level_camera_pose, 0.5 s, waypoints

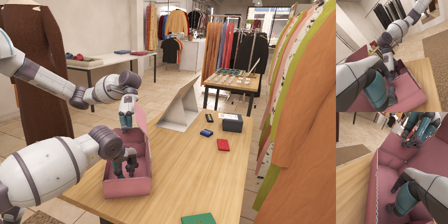R -139 557 663, 9 100 -3, 35 -1 94, 21, tips 21 30 153, 22 87 155, 8 54 93. L -164 439 802, 3 98 -20, -16 20 97, 0, tips 25 -38 133, 29 -60 134, 9 -54 83. Base. Camera 581, 1 38 92, 100 -4 0
R465639416509600497535499594021t500500500i500500500m500500500 L459610451503598480484520597000t500500500i500500500m500500500 B500500500

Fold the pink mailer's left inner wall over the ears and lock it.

R465642416508600497535500594029t505495501i499505500 L460611446502599488483512598000t500494497i502508495m500499498
